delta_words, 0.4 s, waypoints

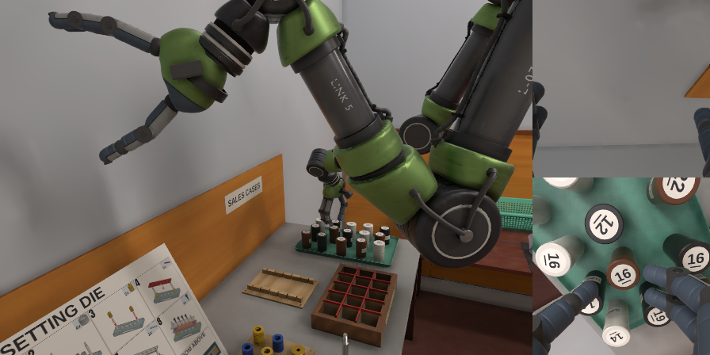R 217 509 1178, 0 100 0, -80 0 -60, 40, tips 0 -29 146, 12 28 147, -12 28 146. L -198 4 409, -99 13 -3, 13 99 0, 126, tips 0 75 145, 12 -74 147, -12 -74 147. Base. Camera 604, -2 28 96, 100 6 0

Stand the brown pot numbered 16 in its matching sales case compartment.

R down 23 near 1 tipaway 0 open 1t500500500i500501500m500500500 L right 0 tipaway 0 B500500500
